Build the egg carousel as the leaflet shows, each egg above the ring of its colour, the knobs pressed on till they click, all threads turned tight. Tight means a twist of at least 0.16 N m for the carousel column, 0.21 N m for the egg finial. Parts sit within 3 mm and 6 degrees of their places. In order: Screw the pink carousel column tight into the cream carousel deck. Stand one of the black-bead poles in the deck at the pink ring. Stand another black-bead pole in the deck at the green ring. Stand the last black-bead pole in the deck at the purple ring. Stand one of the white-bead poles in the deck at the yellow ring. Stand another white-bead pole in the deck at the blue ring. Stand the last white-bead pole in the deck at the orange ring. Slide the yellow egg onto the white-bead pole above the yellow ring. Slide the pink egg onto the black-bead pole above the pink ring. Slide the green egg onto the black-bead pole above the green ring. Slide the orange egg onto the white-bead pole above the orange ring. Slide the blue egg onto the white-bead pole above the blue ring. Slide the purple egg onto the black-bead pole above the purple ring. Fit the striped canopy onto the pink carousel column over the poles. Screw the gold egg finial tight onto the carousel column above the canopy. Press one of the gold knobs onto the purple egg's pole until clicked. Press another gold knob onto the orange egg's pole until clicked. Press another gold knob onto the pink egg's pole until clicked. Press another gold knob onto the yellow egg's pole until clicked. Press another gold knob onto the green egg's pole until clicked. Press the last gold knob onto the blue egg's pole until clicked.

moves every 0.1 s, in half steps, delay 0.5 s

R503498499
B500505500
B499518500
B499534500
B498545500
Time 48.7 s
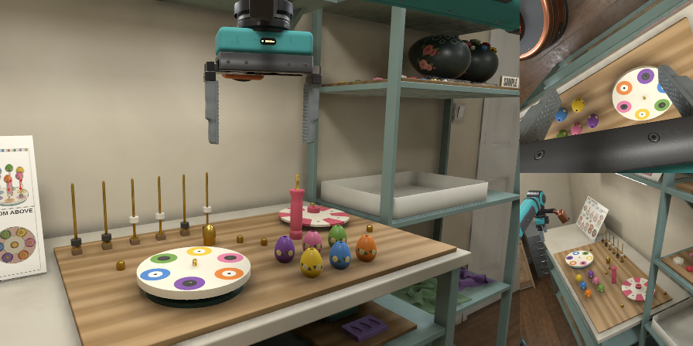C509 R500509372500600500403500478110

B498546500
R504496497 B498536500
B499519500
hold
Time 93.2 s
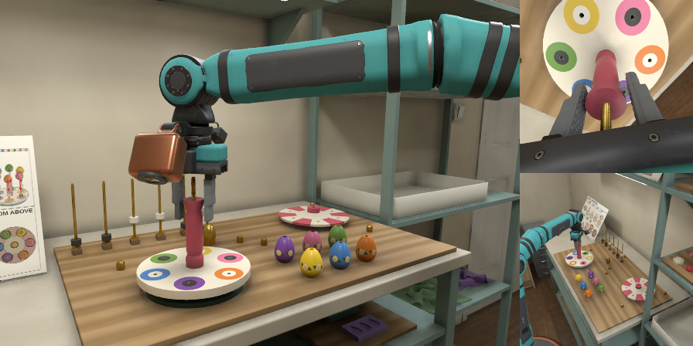C509 R471546415500600499598500479043

R503498499502508501500
R503498499502546501500
R503498499500590500500
R503498499500626500500
R504498497500642500500
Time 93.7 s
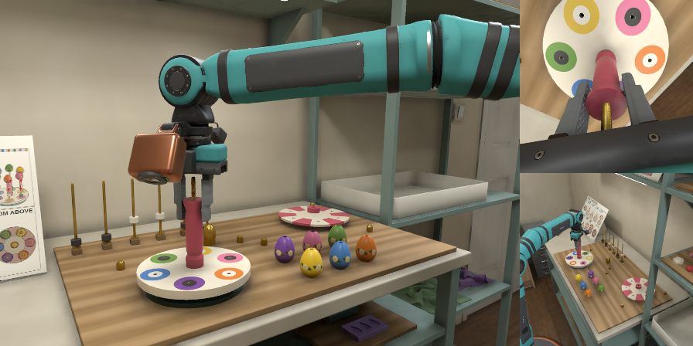C509 R471546415500600499598500479035

R503498499500648500500
R503498499500648500500
R503498499502648501500
R503498499502648501500
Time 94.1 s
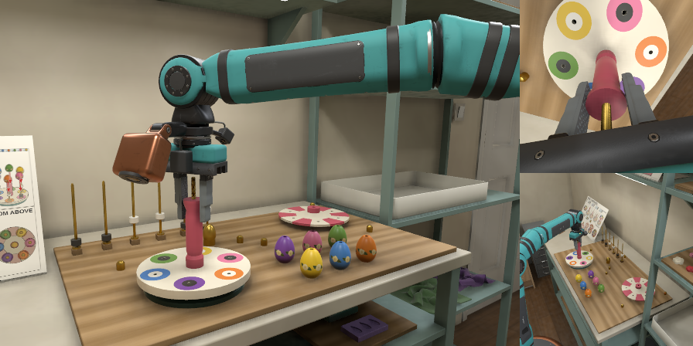C509 R471546415500600499588500453035

R503498499502648501500
R503498499502648501500
R503498499500648500500
R503498499500648500500
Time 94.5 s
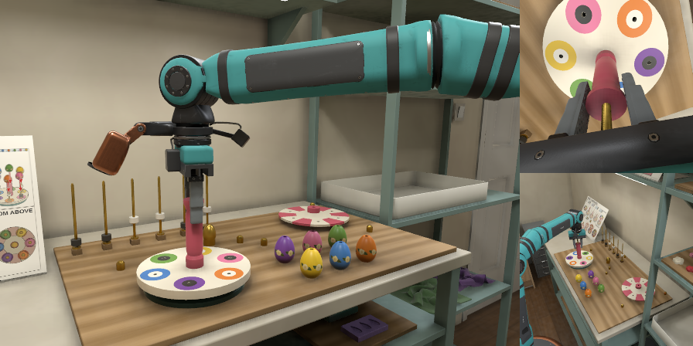C509 R471546415500600499525499403035

R504498497500648500500
R504498497501644498500
R503498499501622498500
R503498499501596498500
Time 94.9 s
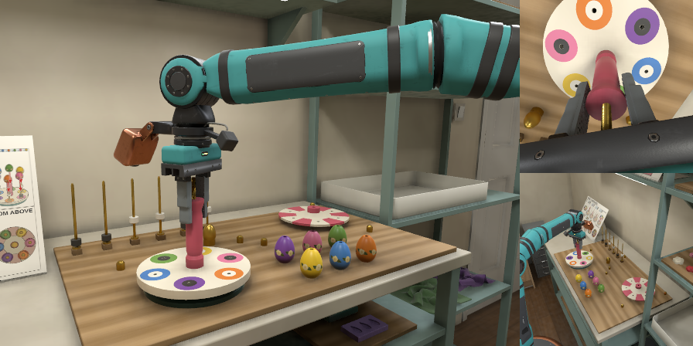C509 R471546415499600500437499422035

R503498499501576498500
R504498497501568498500
R504498497500566500500
R504498497500566500500
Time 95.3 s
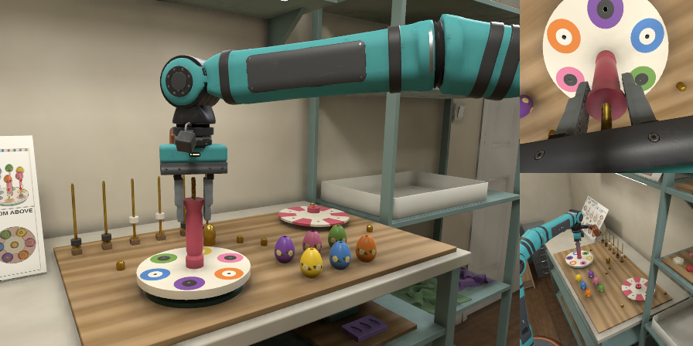C509 R471547415499600500402499482035

R503498499500564500500
R503498499500562500500
R503496499500544500500
R503496499500526500500
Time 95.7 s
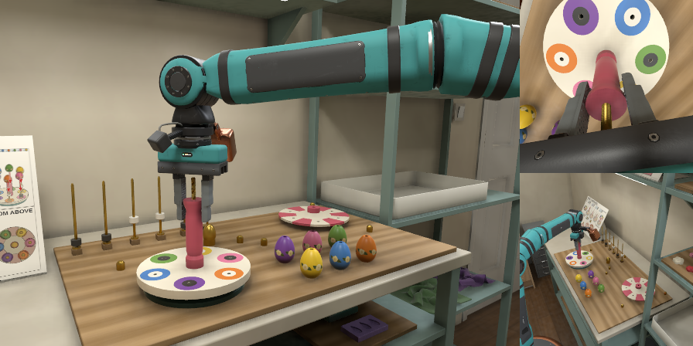C509 R471547415500600500404500527035

hold
hold
hold
hold
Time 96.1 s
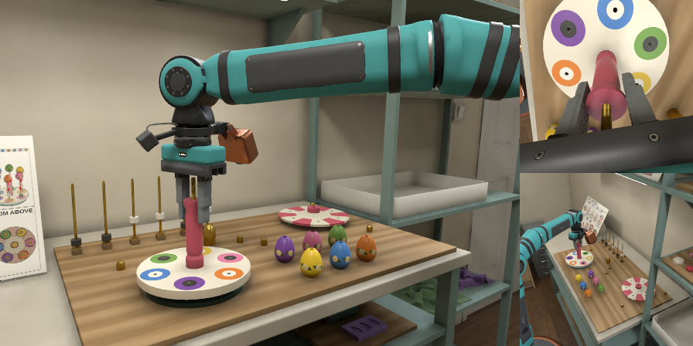C509 R471547415500600500419500559036

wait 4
R504498497500514500492
R504500497500528500500
R504500497500540500500
R503500499500544500504
R503500499500546500500
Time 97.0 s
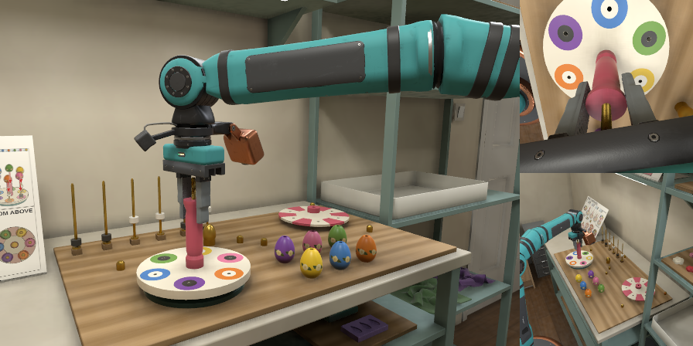C509 R471547415500600500424500565035

R503500499500548500500
R503500499500548500500
R504500497500546500500
R504500497500534500500
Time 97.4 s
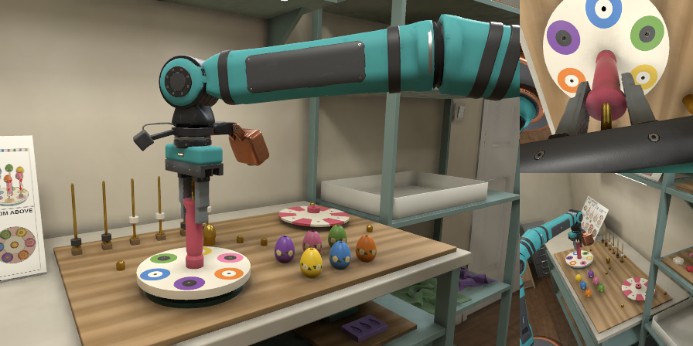C509 R471547415500600500434500575035

hold
hold
hold
hold
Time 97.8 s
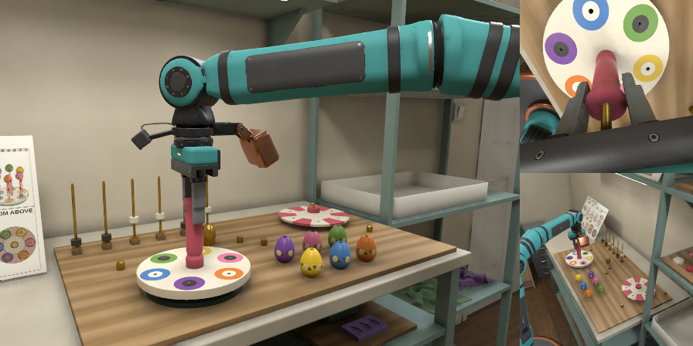C509 R471547415500600500454500589035

R503500499500514500490
R503500499500524500500
R503500499500534500500
R501500498500538500500
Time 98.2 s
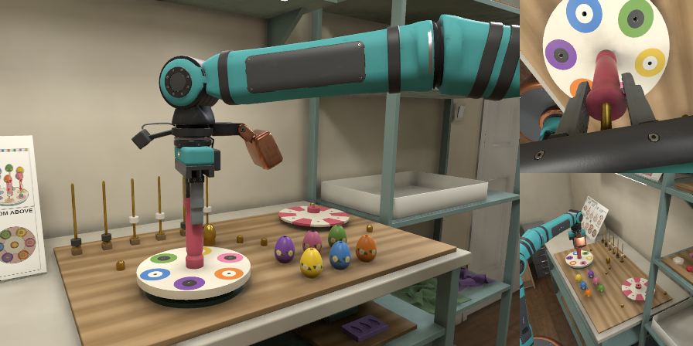C509 R471547415500600500464500593035

R501500498500530500500
hold
hold
hold
hold
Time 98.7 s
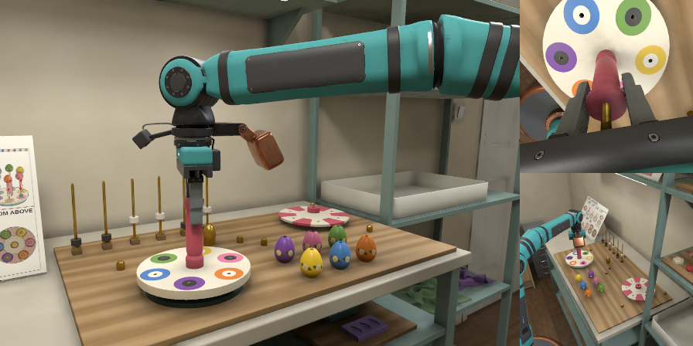C509 R471547415500600500471500596035

R504500497500504500521
hold
hold
R503496499
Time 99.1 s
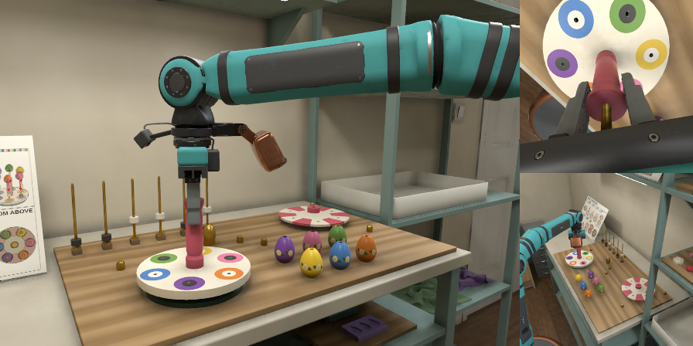C509 R471547415500600500483500599035

R503484499
R503464499
R503442499
R501420498
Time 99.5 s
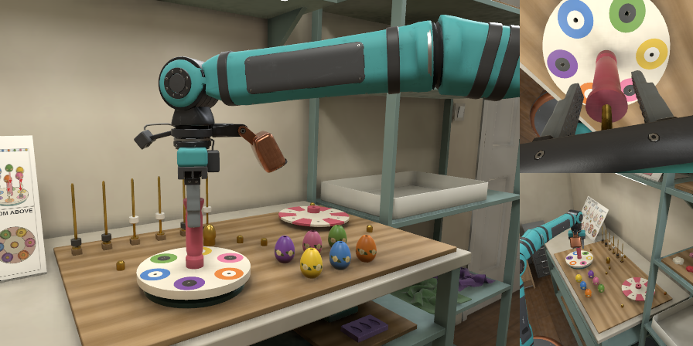C509 R471547415500600500484500599056

R485420504500496500500
R457434514500492500500
R421456532500484500500
R388476553500476500500
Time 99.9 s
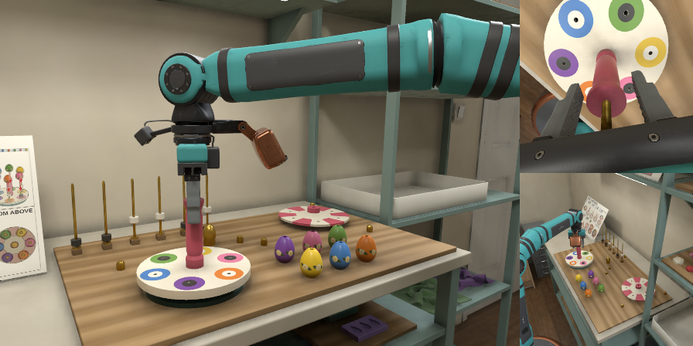C509 R471545415500600500484500599056

R379488580500470500480
R387492609500466500500
R417494635499464502500
R451492652501464503500
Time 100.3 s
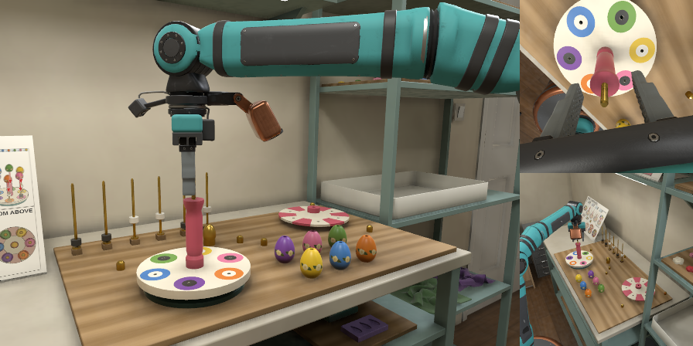C509 R465532417500600500481500598056

R481492663501466503500
R503492667502468501500
R517494667502470501500
R523500664502472501500
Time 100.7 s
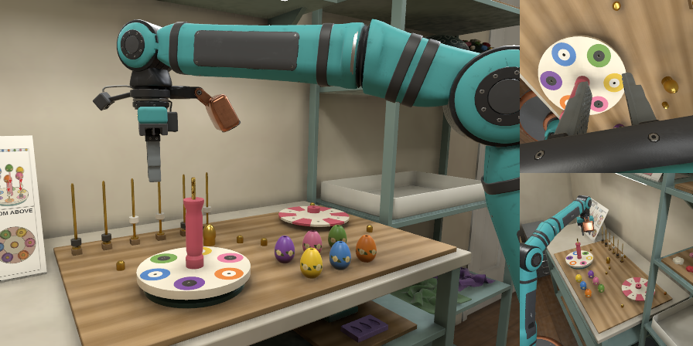C509 R448531430501600500466500594036

R522510639502476501500
R518522603502482501500
R512526560
R506518528
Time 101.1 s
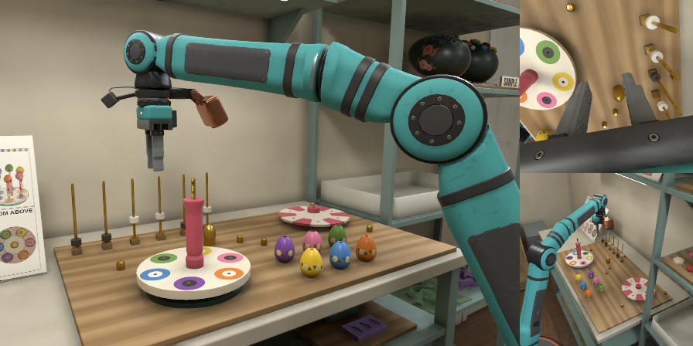C509 R445530459500600500447500585036

R504508509500498500500
hold
hold
hold
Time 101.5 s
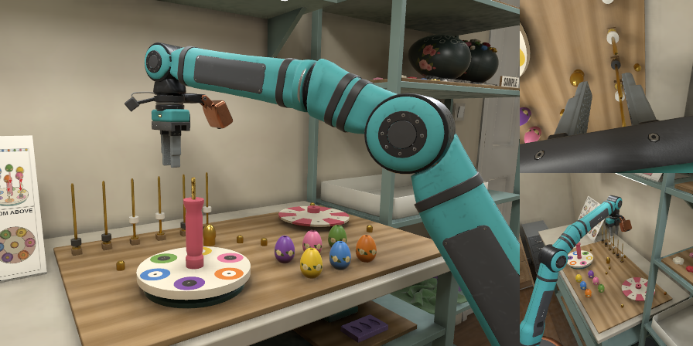C509 R447532477500600500438500579036

R514502507
R523510516502500501486
R533536523
R531558522
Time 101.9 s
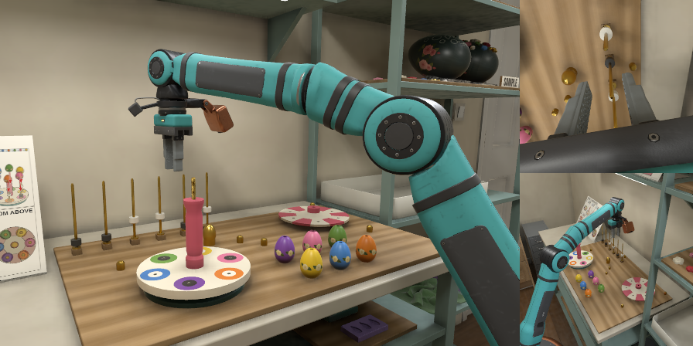C509 R447534480500600500437500578036

R521568515500500500500
R513558506
R506534501
hold
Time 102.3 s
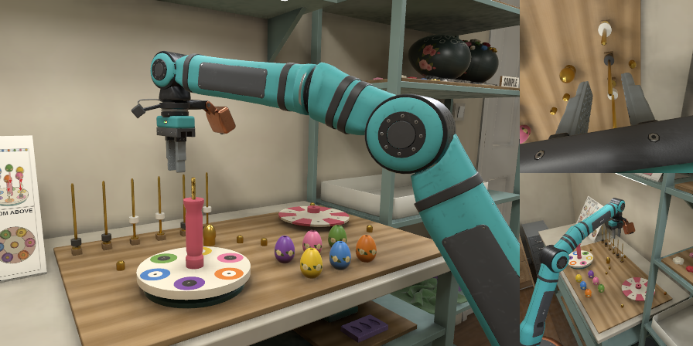C509 R449535481500600500437500578024

R503502499
R503498499500500500478
R503498499
hold
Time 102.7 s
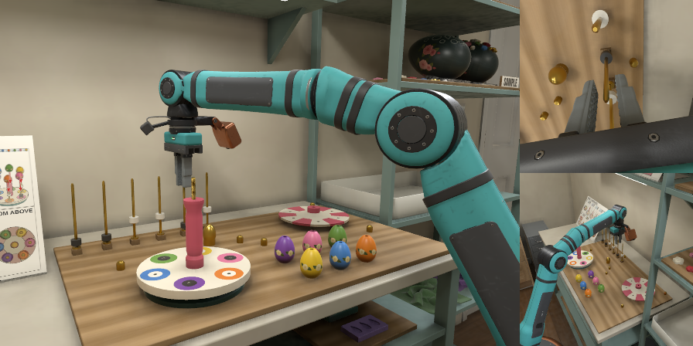C509 R452546484500600500437500578022

hold
hold
hold
R503480499
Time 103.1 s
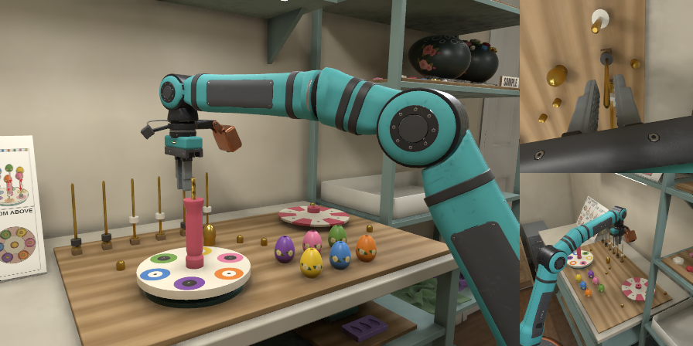C509 R452547484500600500437500578007

R504462496
R511440483502498501500
R522430462502496501500
R540438429500490500500
R557454399500486500500
R571472377500482500500
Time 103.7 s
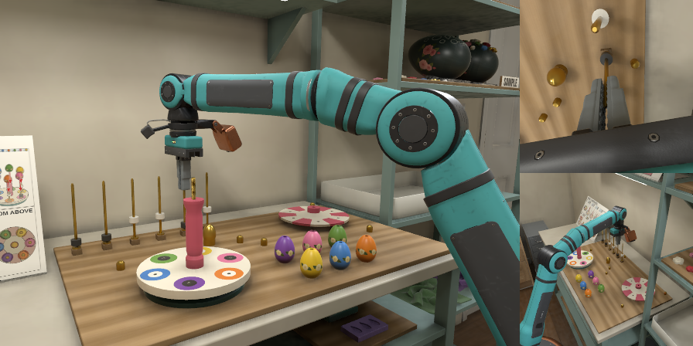C509 R453545484500600500437500578005

R578484367500482500500
R579492365500480500500
R579496365498480499500
R576496366500480500500
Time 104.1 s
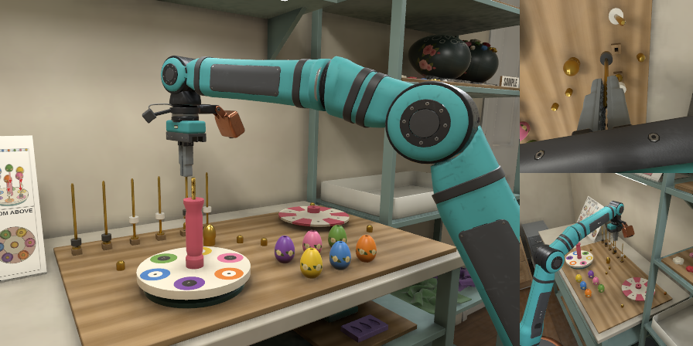C509 R456537478500600500435500576005

R576494366500482500500
R574496371500482500500
R569500380498484499500
R556510407498486499500
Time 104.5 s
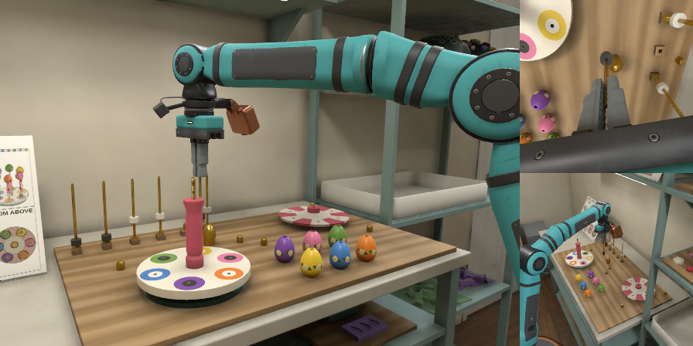C509 R469534454500600501426500567005

R539518437
R522516466
R510508485499498502500
hold
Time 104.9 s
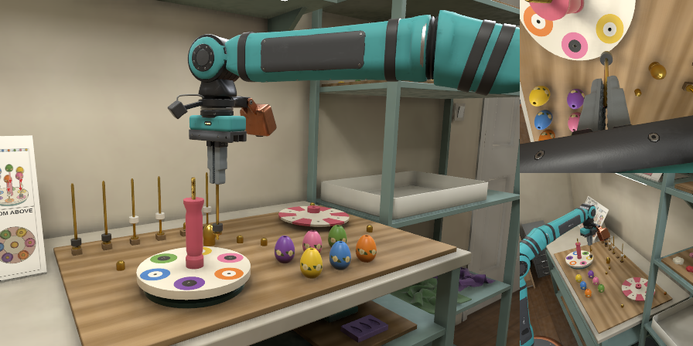C509 R480534436500600501420499561005

R504498497
R504498497500500500500
hold
hold
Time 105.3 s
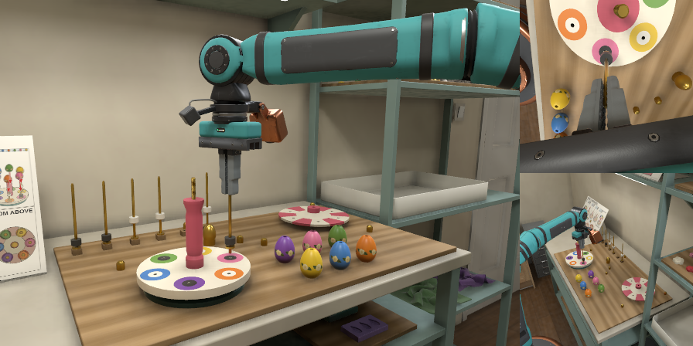C509 R486537425500600500418500557005

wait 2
R503500499
R503504499
R503508499
R501508498
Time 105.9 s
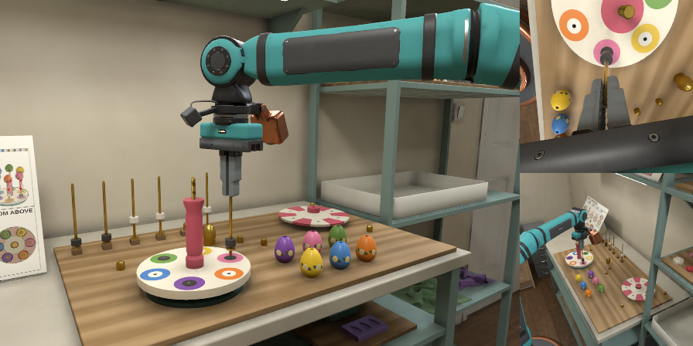C509 R486537425500600500417500556005

R501510498
R501510498
R503510499
R503510499
R503510499
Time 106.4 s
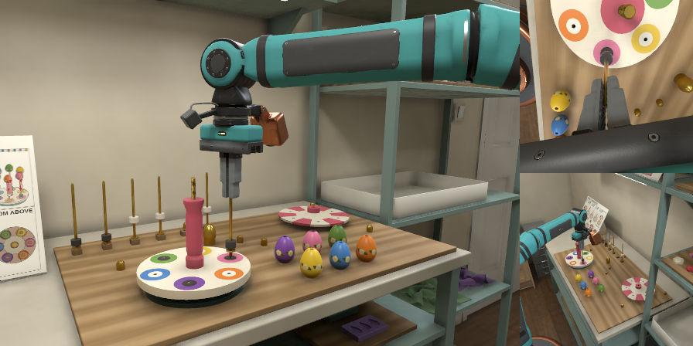C509 R486539425500600500417500556005

hold
hold
hold
hold
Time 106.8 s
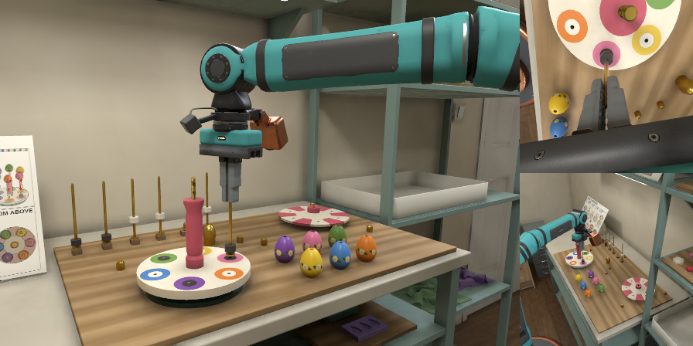C509 R486540425500600500417500556005

hold
R503498499500500500531
R504494497
R504476497
R501452498
R492418498500498500500
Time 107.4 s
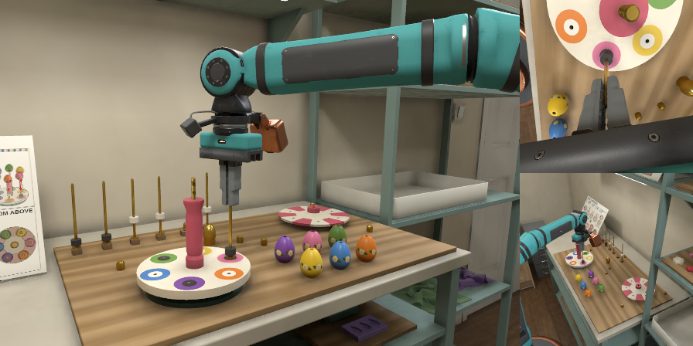C509 R486542425500600500417500556005

R479394501500496500500
R450396502500494500500
R419420504500490500500
R385462510500486500500
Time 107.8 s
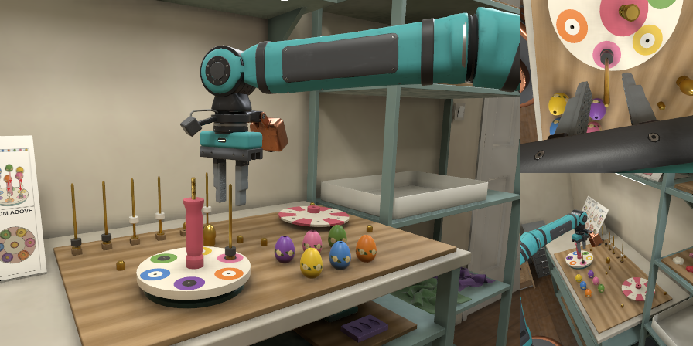C509 R486540425500600500417500556036

R362496520500482500500
R353518534500480500500
R351526546500480500500
R353530556499480502500
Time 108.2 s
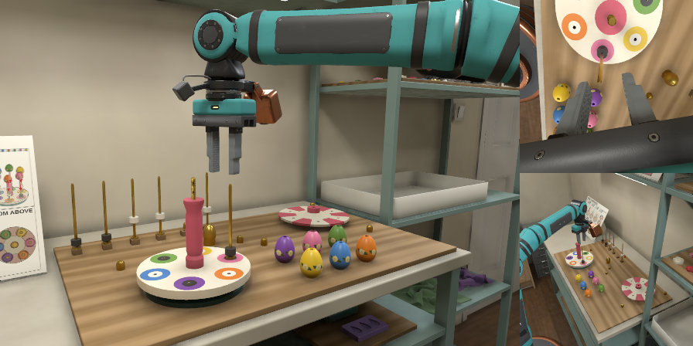C509 R481525425500600500416500555036

R354530563499480502500
R356530569499480502500
R359530570502480501500
R364528570502480501500
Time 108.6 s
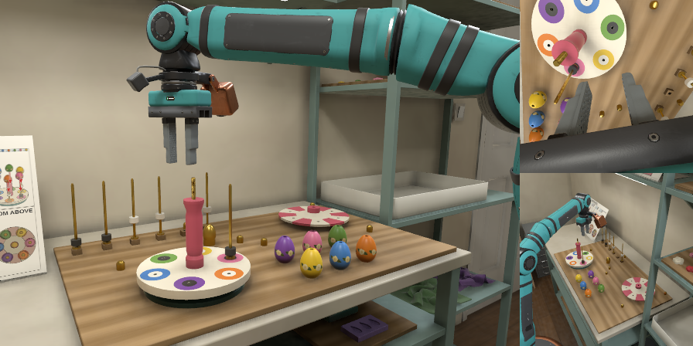C509 R460524429500600500411500546036

R375526567502482501500
R398522556499486502500
R426518541499490502500
R457508523499494502500
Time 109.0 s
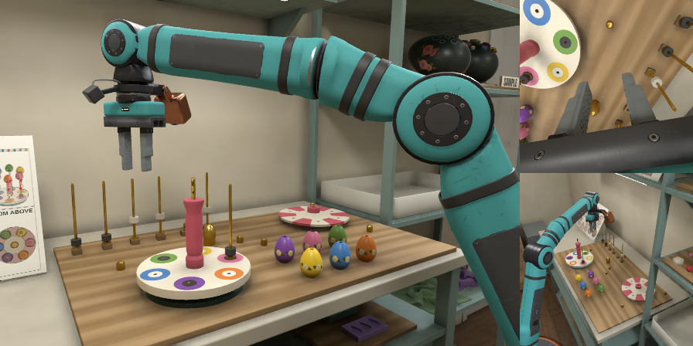C509 R436529439500600500407501536036

hold
hold
hold
hold
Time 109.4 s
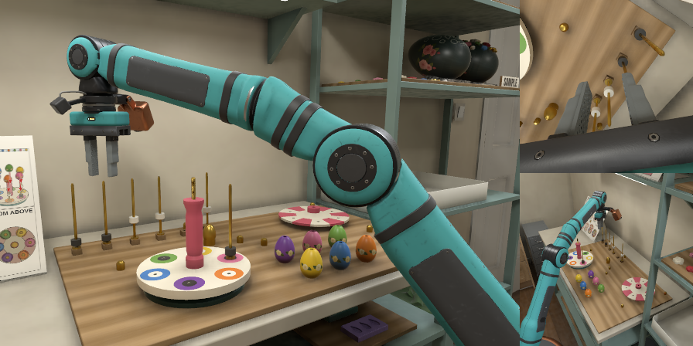C509 R416533450501600500404501527036

hold
hold
R504502513
R509512527500500500486
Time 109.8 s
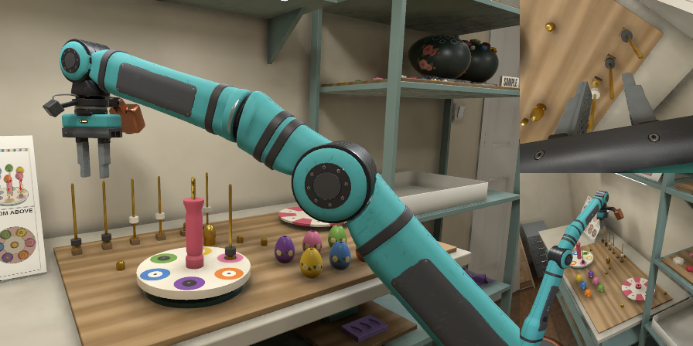C509 R412534452500600500403500525036

R511536537
R512560535
R509566522
R507558513
R504534504
hold
